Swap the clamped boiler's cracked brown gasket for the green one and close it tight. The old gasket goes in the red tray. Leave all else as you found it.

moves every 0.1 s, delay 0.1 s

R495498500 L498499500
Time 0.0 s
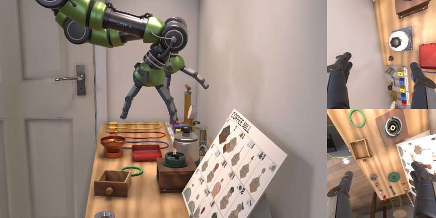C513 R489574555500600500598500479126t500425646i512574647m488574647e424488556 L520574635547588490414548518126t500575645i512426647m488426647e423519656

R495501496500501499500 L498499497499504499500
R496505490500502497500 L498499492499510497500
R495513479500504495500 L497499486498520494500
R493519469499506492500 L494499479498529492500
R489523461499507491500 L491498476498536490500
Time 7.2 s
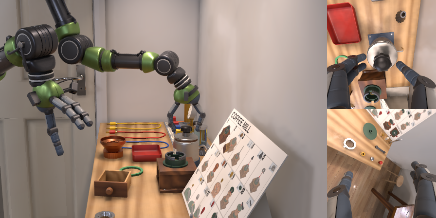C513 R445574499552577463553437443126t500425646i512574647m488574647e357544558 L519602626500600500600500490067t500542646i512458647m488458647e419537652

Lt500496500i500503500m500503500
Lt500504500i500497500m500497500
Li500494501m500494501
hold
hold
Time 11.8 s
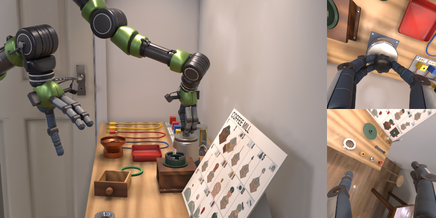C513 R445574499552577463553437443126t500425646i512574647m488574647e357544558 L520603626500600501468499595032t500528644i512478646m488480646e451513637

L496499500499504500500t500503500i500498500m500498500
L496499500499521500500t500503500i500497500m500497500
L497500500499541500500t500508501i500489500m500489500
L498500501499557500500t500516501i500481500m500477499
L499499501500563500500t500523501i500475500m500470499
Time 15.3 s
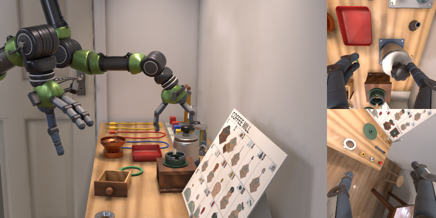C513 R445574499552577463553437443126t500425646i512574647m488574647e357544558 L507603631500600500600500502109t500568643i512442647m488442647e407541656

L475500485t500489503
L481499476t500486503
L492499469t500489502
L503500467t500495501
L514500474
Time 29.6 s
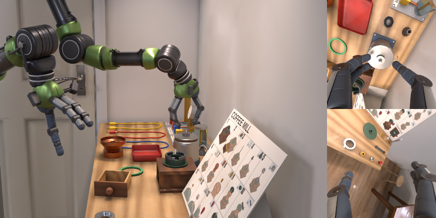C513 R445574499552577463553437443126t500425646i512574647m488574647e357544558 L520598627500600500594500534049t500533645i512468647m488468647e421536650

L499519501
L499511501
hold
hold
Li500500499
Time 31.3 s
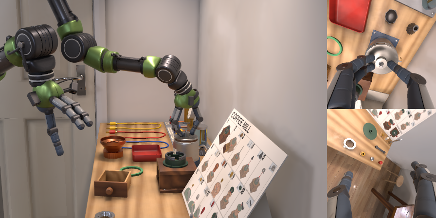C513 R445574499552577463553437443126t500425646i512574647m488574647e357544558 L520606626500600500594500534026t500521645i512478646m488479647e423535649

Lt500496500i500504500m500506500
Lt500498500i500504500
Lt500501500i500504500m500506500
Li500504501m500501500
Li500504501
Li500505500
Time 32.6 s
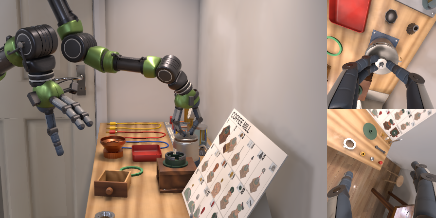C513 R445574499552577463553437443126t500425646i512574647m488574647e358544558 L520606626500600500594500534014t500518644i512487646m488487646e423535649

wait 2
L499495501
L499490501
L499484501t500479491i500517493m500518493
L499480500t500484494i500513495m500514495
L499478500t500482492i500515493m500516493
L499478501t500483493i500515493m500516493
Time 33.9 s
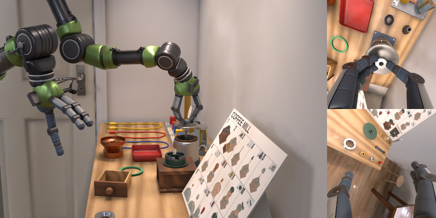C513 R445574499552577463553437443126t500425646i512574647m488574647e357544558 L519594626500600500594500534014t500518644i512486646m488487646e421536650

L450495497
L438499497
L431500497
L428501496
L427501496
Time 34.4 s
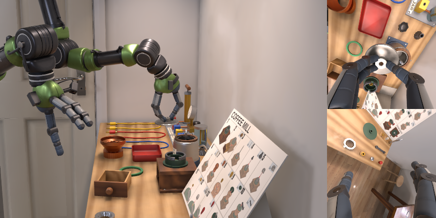C513 R445574499552577463553437443126t500425646i512574647m488574647e357544558 L499592625501600500594499534014t500517644i512486646m488487646e403542654

L427502496
L427501497
L427502496
L429505497
L441521497
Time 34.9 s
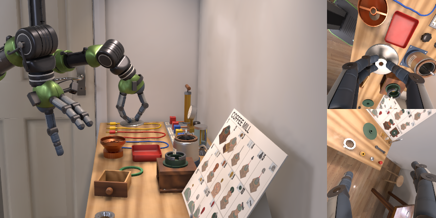C513 R445574499552577463553437443126t500425646i512574647m488574647e358544558 L469593622501600500594499534014t500517644i512486646m488487646e381544665

L455540498
L474558499
L487566499
L496565500
L498558500
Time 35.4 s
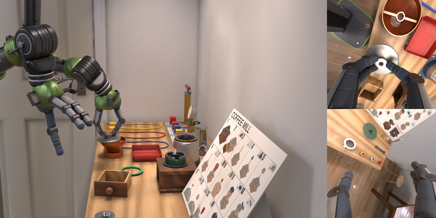C513 R445573499552577463553437443126t500425646i512574647m488574647e358544558 L451609621500600500594500534014t500517644i512486646m488487646e373542674

L499546500
L499535501
L499524501
L499517501
L499509500
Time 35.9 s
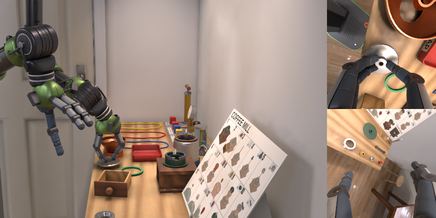C513 R445574499552577463553437443126t500425646i512574647m488574647e358544558 L451629621500600500594500534014t500517644i512486646m488487646e376543671

hold
hold
hold
Lt500488496i500510496m500511496
Lt500500501i500501500m500501500
L499499500t500501500i500499500m500499500
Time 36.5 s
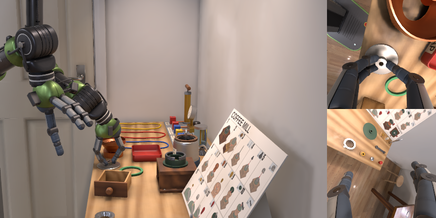C513 R445574499552577463553437443126t500425646i512574647m488574647e358544558 L451631621500600500594500534014t500518644i512486646m488487646e377543670

L500495500t500502499i500497500m500497500
L500482501t500503499i500496500m500496500
L500465501t500508500i500489500m500489500
L499448501t500517501i500481500m500480500
L499436501t500524501i500476500m500475500
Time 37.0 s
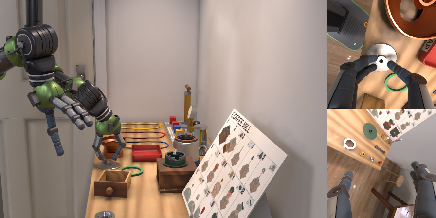C513 R445574499552577463553437443126t500425646i512574647m488574647e358544558 L451627621500600500594500534024t500523644i512481646m488482647e376543672

L502431501t500528501i500473500m500473500
L508431501t500523500i500476500m500476500
L525444502t500513500
L543460503
L559478504
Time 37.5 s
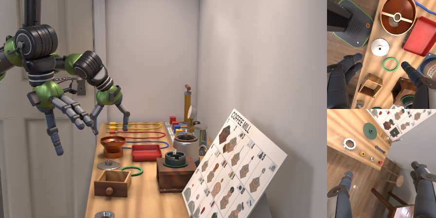C513 R445574499552577463553437443126t500425646i512574647m488574647e358544558 L454600621500600500594500534092t500556646i512447647m488447647e373542673

L567490504
L571497505
L572499505
L571499505
L571498505
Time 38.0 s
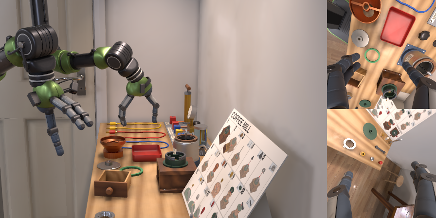C513 R445574499552577463553437443126t500425646i512574647m488574647e358544558 L481595623499600500594501534096t500557646i512444647m488444647e390544660

L571498505
L570500505
L563510505
L552521504
L532531503
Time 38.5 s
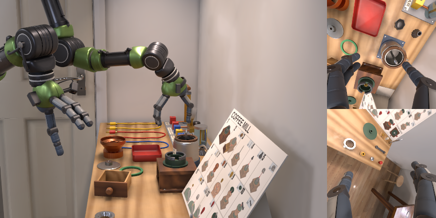C513 R445574499552577463553437443126t500425646i512574647m488574647e358544558 L511596625499600500594501534096t500557646i512444647m488444647e414539651

L515535501
L502532501
L498525500
L498515500
L499507500
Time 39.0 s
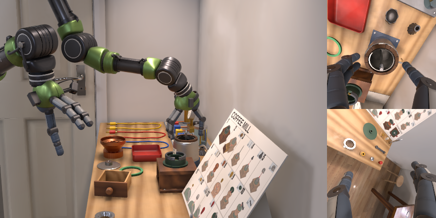C513 R445574499552577463553437443126t500425646i512574647m488574647e357544558 L519608626500600500594500534096t500557646i512444647m488444647e423535649

hold
hold
hold
hold
Lt500496500i500504500m500504500
hold
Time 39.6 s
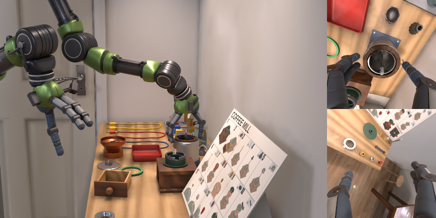C513 R445574499552577463553437443126t500425646i512574647m488574647e357544558 L519610626500600500594500534095t500557646i512444647m488444647e423535649

Li500504500
Lt500496500i500505500m500504500
Lt500496500m500504500
Lt500496500i500505500m500504500
Lt500496500i500505500m500504500
Lt500496500i500505500m500504500
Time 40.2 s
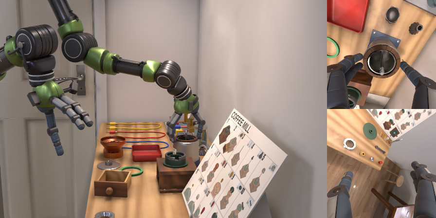C513 R445574499552577463553437443126t500425646i512574647m488574647e357544558 L519610626500600500594500534081t500550646i512452647m488451647e423535649

Lt500501500i500505500m500504500
Li500499500m500504500
Li500499500m500504500
Lt500498500i500501500m500501500
Lt500494500i500505500m500503500
hold
Lt500494500i500505500m500504500
Lt500494500i500506500m500506500
Lt500493500i500507500
Lt500492500i500508500m500507500
Lt500491499m500508499
hold
L499499501
L499494501
L499488501
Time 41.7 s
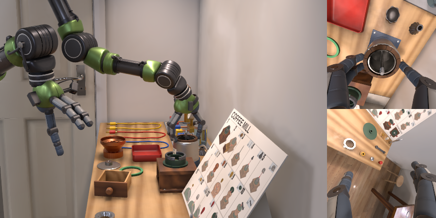C513 R445574499552577463553437443126t500425646i512574647m488574647e357544558 L519610626500600500594500534075t500547645i512455647m488456647e423535649

L499477501
L498469501
L493464504500499500500
L486464509500497500500
L472474518500490500500
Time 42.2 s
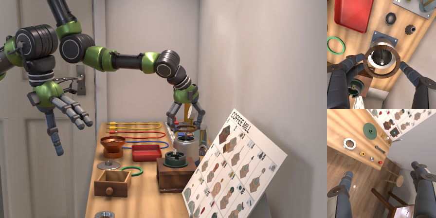C513 R445574499552577463553437443126t500425646i512574647m488574647e357544558 L518600626500600500594500534075t500547645i512455647m488456646e421536649

L460485526500484500500
L451495531500479501500
L448498533500477501500
L448499534500477501500
L449503533500477500500
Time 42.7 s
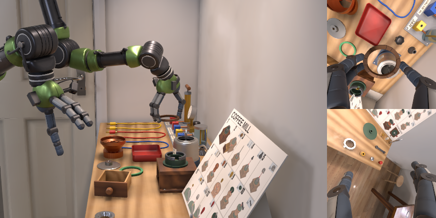C513 R445574499552577463553437443126t500425646i512574647m488574647e357544558 L501595637500600500583500556075t500547645i512455647m488456646e407541655

L455515529500477500500
L463530523500477500500
L476544515501478501500
L487551508501480501500
L495548503501487501500
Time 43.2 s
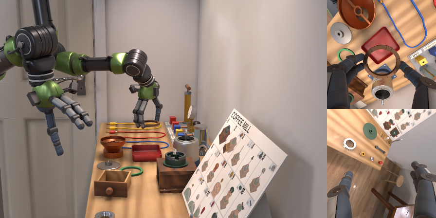C513 R445573499552577463553437443126t500425646i512574647m488574647e358544558 L485605647500600500560500580075t500547645i512455647m488456646e392544660

L498539501500493500500
L499524500
L498512500
hold
hold
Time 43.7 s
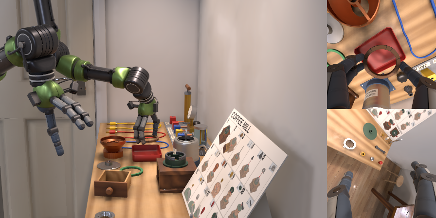C513 R445574499552577463553437443126t500425646i512574647m488574647e358544558 L485618647500600500552500585075t500547645i512455647m488456646e395543659

hold
hold
L499512502500501500500
L497524503
L497532503
L498530502
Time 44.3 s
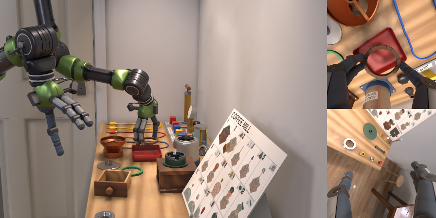C513 R445574499552577463553437443126t500425646i512574647m488574647e358544558 L484621648500600500553500585075t500547645i512455647m488456646e396543659

L499525501
L498519501
L498511500
L499505500
hold
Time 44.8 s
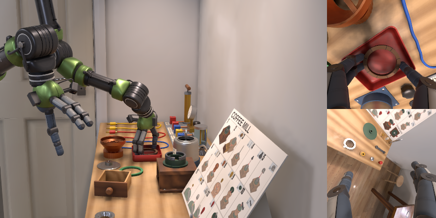C513 R445574499552577463553437443126t500425646i512574647m488574647e358544558 L484632648500600500553500585075t500547645i512455647m488456646e399543658

hold
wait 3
L499499501t500496500i500504500m500504500
L499498501t500499500i500500501m500500501
Lt500501500i500498500m500498500
L499496500t500503500i500497500m500497500
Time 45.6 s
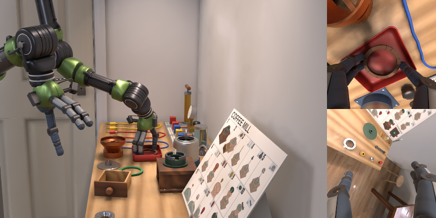C513 R445574499552577463553437443126t500425646i512574647m488574647e358544558 L484632648500600500553500585077t500548645i512454647m488455647e399543658

L499490500
L499482500
L499471500m500498500
L499462499
L498454494t500500501
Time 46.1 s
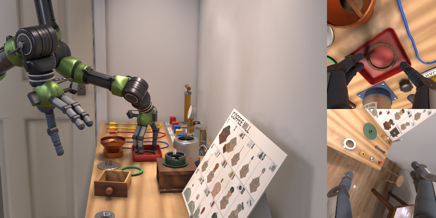C513 R445574499552577463553437443126t500425646i512574647m488574647e358544558 L484625648500600500553500585082t500551645i512452647m488452647e397543659

L497450487
L496454477
L495462471t500499500
L496476476
hold
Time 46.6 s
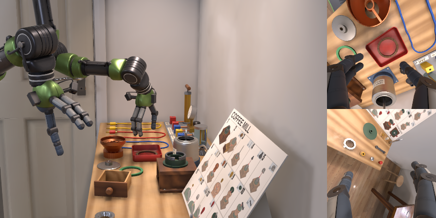C513 R445574499552577463553437443126t500425646i512574647m488574647e358544558 L483607641500600500553500585082t500551646i512452647m488451647e394543659

hold
hold
hold
hold
hold
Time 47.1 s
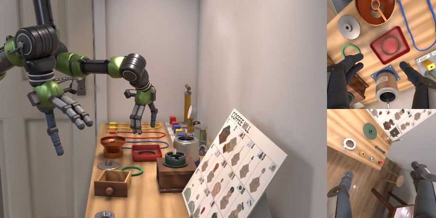C513 R445574499552577463553437443126t500425646i512574647m488574647e358544558 L483605638500600500553500585082t500550646i512452647m488451647e394543658

Lt500502500i500498500m500498500
Lt500508501i500492501m500492501
Lt500516501i500484501m500484501
Lt500521500i500483501m500483501
Lt500515500i500482499m500482499
Lt500510499
hold
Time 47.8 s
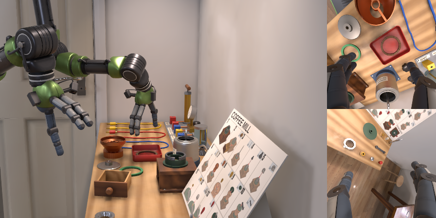C513 R445574499552577463553437443126t500425646i512574647m488574647e358544558 L483605638500600500553500585121t500571646i512432648m488432648e394543658

hold
hold
L498499488500507500500t500492500i500508500m500508500
L496499475500513500500t500488500i500512500m500512500
L495499465500518500500m500511499
L494499463500519500500t500490499i500510499m500510499
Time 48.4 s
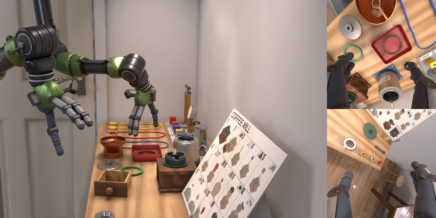C513 R445574499552577463553437443126t500425646i512574647m488574647e358544558 L483605635500600500558500581118t500568646i512434648m488433647e394543658

L494500462500519500500t500489499i500510499m500511499
L494501462500519500500t500489500i500511500m500512500
L495504463500519500500t500488500i500511500m500513500
L495508465499520500500t500488496i500512497m500513495
L495515469499520499500t500488493i500512494m500513491
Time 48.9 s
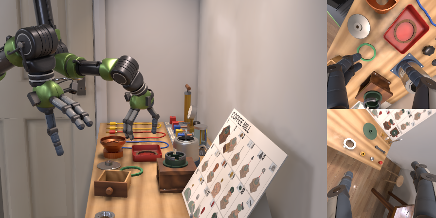C513 R445574499552577463553437443126t500425646i512574647m488574647e358544558 L481606619500600501578500562085t500552646i512449647m488450646e395543656

L495523474499519500500t500487487i500513488m500514485
L497529483499519500500t500487487i500512486m500512488
L498534491499518500500t500489491i500511490m500511493
L499534497499514500500t500489496i500510495m500510498
L499531500500509499500t500491499i500510499m500511500
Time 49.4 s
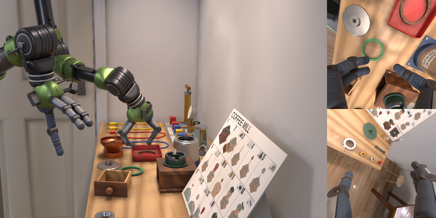C513 R445574499552577463553437443126t500425646i512574647m488574647e358544558 L480615609500600500592500538045t500532631i512469632m488471631e396543654

L499521501t500494499i500506499m500505499
L499511501t500494500i500506500m500505500
Lt500499499i500501499m500501499
Lt500495498i500504499m500504499
Lt500498500i500503500m500502500
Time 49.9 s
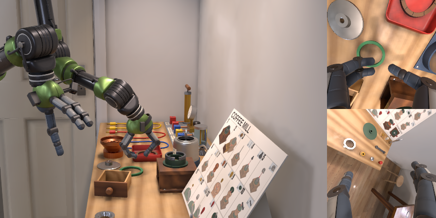C513 R445574499552577463553437443126t500425646i512574647m488574647e358544558 L479624609500600500595500531025t500522630i512479630m488480630e397543653

Lt500495498i500503499m500503499
L500506501t500492496i500506498m500506498
L502519502t500500501i500501501m500500501
L503528502i500500501m500498501
L502530502
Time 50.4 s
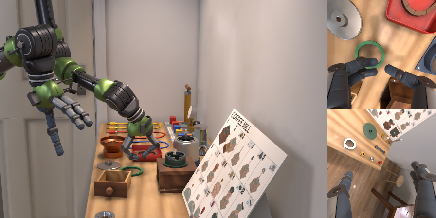C513 R445574499552577463553437443126t500425646i512574647m488574647e358544558 L480628609500600500595500531015t500516628i512484630m488485630e398543653

L500525501t500502501
L499518501499500500500i500499500
L499512501
L499506501
L499502500500500500500
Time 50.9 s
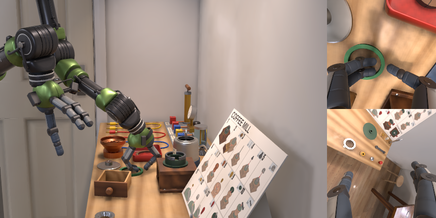C513 R445574499552577463553437443126t500425646i512574647m488574647e358544558 L480637609500600500595500531020t500519630i512482630m488482630e402542650

L499500501
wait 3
L499499501t500496500i500504500m500504500
L499498501t500495500i500505500m500505500
Lt500495500i500505500
Lt500495500i500505500m500505500
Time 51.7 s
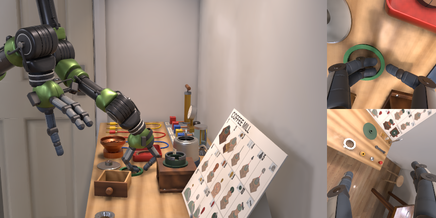C513 R445574499552577463553437443126t500425646i512574647m488574647e358544558 L480637609500600500595500531015t500516629i512484631m488484631e402542650

Lt500495500i500505500m500505500
L499499500t500495500i500505500m500505500
Lt500497500i500505500m500499500
Lt500498498i500502499m500502499
Lt500495496i500503497m500504497
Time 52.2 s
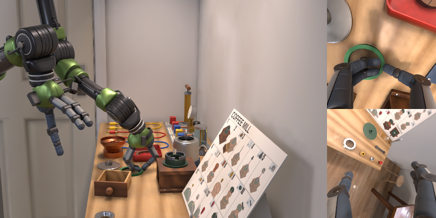C513 R445574499552577463553437443126t500425646i512574647m488574647e358544558 L480636609500600500595500531005t500511630i512490631m488489631e402542650

Lt500493495i500505496m500507496
hold
Lm500505497
hold
Lm500506497
L499498501
L499494501
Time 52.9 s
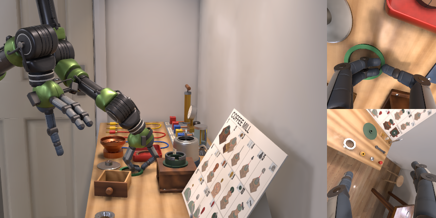C513 R445574499552577463553437443126t500425646i512574647m488574647e358544558 L480636609500600500595500531003t500509628i512490631m488489630e402542650

L499488501
L500482500
L499474500
L499465501
L499454501
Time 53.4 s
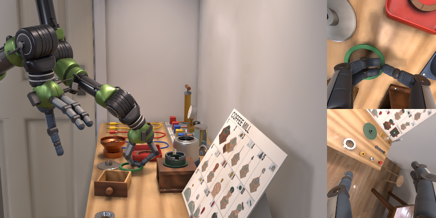C513 R445574499552577463553437443126t500425646i512574647m488574647e358544558 L480631609500600500595500531003t500509628i512490631m488490631e400542652

L500444501
L501438502
L505435502
L515443507
L531458513
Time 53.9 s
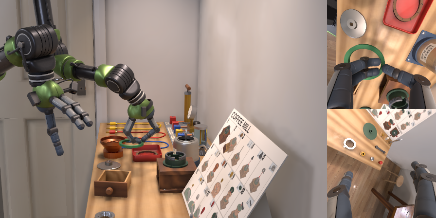C513 R445574499552577463553437443126t500425646i512574647m488574647e358544558 L481609610500600500595500531003t500509628i512490631m488490631e395543655

L546475519
L556488522
L560495524
L561498525
L561499525
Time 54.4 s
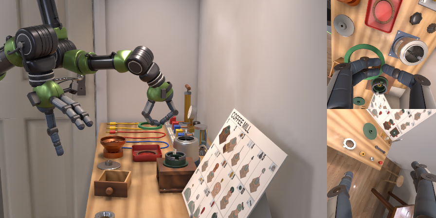C513 R445574499552577463553437443126t500425646i512574647m488574647e358544558 L499598617499600500595501531003t500509628i512490631m488490631e406541652

L560499524
L554501522
L545506519
L531511513
L516516508
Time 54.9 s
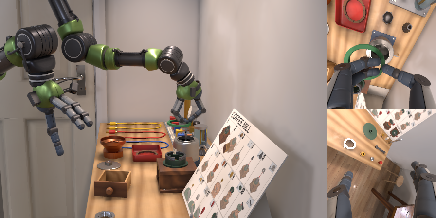C513 R445574499552577463553437443126t500425646i512574647m488574647e357544558 L523598626499600500595501531003t500509628i512490631m488490631e425534649

L505515503
hold
hold
hold
L499500501
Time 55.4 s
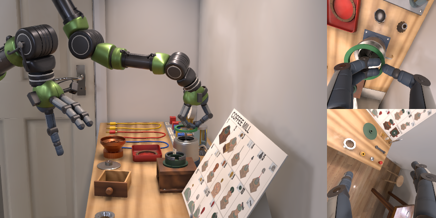C513 R445574499552577463553437443126t500425646i512574647m488574647e357544558 L527603628500600500595500531003t500509628i512490631m488490631e429532649

L499500501
hold
hold
L500506501
L500513501
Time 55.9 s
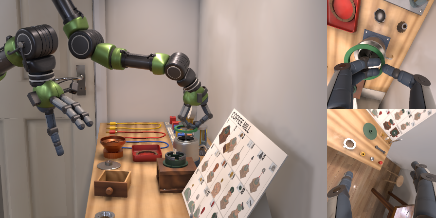C513 R445574499552577463553437443126t500425646i512574647m488574647e357544558 L527604628500600500595500531003t500509628i512490631m488490631e429532649

L500518501
L500518500
L500515500
L499511500
L499507500
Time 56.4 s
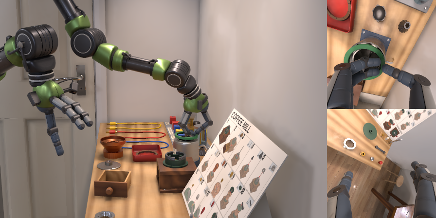C513 R445574499552577463553437443126t500425646i512574647m488574647e357544558 L528610629500600500595500531002t500509628i512490630m488490631e431530648

hold
hold
hold
Lt500495497i500504498m500504498
L499499500t500498499i500501499m500501499
Lt500501500i500499500m500499500
